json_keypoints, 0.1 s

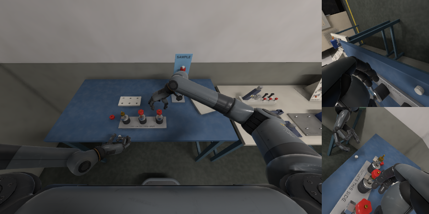R 529 12 176, -4 -1 -100, 3 100 -1, 55, tips 17 11 124, 27 82 125, 6 82 125, -13 40 66. L 372 235 90, 92 1 -38, 13 92 36, 55, tips 17 -11 123, 27 -82 125, 6 -82 124, -13 -40 67. Base. Head 0 52. Camera 125 0 696, 62 0 -79, 0 -100 0
{"right": {"points": [533.5, 12.8, 296.0, 528.1, -25.8, 176.4, 530.0, 49.2, 175.7], "thumb": [16.9, 10.7, 123.7], "index": [26.8, 82.0, 124.8], "middle": [5.6, 82.3, 124.8], "ring": [-13.1, 40.1, 66.4]}, "left": {"points": [260.8, 233.0, 135.9, 376.5, 269.2, 103.1, 366.5, 200.1, 76.5], "thumb": [17.2, -11.1, 123.4], "index": [26.8, -82.2, 124.6], "middle": [5.6, -82.4, 124.4], "ring": [-13.1, -40.2, 66.5]}, "base": [0.0, 0.0, 0.000], "head": [0.000, 0.907]}

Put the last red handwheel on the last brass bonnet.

{"right": {"points": [534.1, 12.6, 295.3, 528.5, -25.9, 175.7, 530.5, 49.2, 175.1], "thumb": [16.3, 10.6, 123.8], "index": [26.8, 81.9, 124.8], "middle": [5.6, 82.2, 124.8], "ring": [-13.1, 40.1, 66.5]}, "left": {"points": [271.9, 253.6, 154.6, 375.7, 292.8, 95.7, 375.2, 218.3, 92.5], "thumb": [17.2, -11.0, 123.4], "index": [27.1, -81.8, 124.5], "middle": [5.6, -82.3, 124.4], "ring": [-13.2, -40.4, 66.0]}, "base": [0.0, 0.1, 0.000]}
